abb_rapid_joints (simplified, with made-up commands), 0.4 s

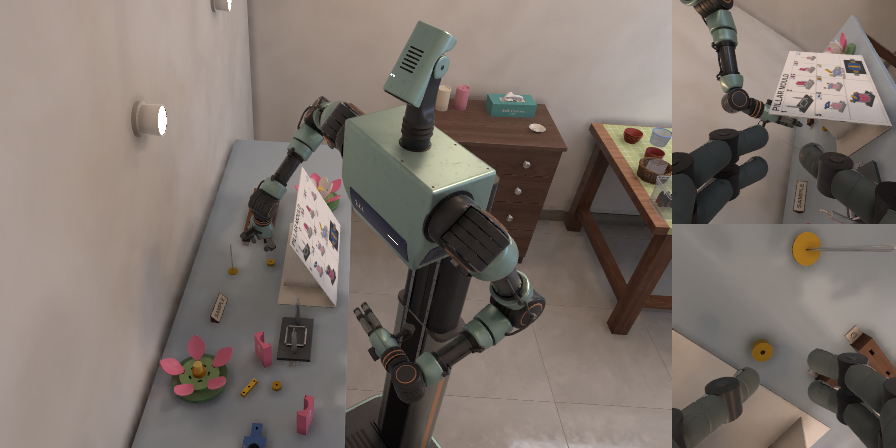R joints -48 59 108 29 -65 103, 184 -529 934, -8 -31 -95, 28 -92 28, 31, tips 0 -25 145, 12 24 147, -12 23 146. L joints -42 2 115 85 -96 -79, 138 12 1097, -15 -99 -8, -45 14 -88, 20, tips 0 19 145, 12 -18 147, -12 -18 146. Torso joints 945. Base. Camera 744 776 2192, -42 -65 -64, -86 51 5
T_ROB_R: MoveAbsJ [-47.8,59.1,108.0,28.6,-64.9,102.9], v10, fine, tool0;
T_ROB_R: g_MoveTo 31.4;
T_ROB_R: Set_thumb [0.0,-25.0,145.3];
T_ROB_R: Set_index [11.5,23.6,146.5];
T_ROB_R: Set_middle [-11.5,23.4,146.0];
T_ROB_L: MoveAbsJ [-41.6,1.9,115.0,84.9,-96.1,-79.2], v10, fine, tool0;
T_ROB_L: g_MoveTo 20.0;
T_ROB_L: Set_thumb [0.0,18.8,145.2];
T_ROB_L: Set_index [11.5,-18.5,146.7];
T_ROB_L: Set_middle [-11.5,-18.1,146.2];
Set_torso [945.0];
Set_base [0.0,0.0,0.0];

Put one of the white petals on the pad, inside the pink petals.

T_ROB_R: MoveAbsJ [-47.5,58.8,108.2,28.4,-65.4,102.8], v300, fine, tool0;
T_ROB_R: Set_thumb [0.0,-25.1,145.3];
T_ROB_R: Set_index [11.5,23.2,146.4];
T_ROB_R: Set_middle [-11.5,23.5,146.0];
T_ROB_L: MoveAbsJ [-41.4,2.2,114.8,85.3,-95.9,-79.1], v300, fine, tool0;
T_ROB_L: Set_thumb [0.0,18.2,145.1];
T_ROB_L: Set_index [11.5,-18.4,146.7];
T_ROB_L: Set_middle [-11.5,-18.0,146.3];
Set_base [-63.3,-97.7,-0.1];
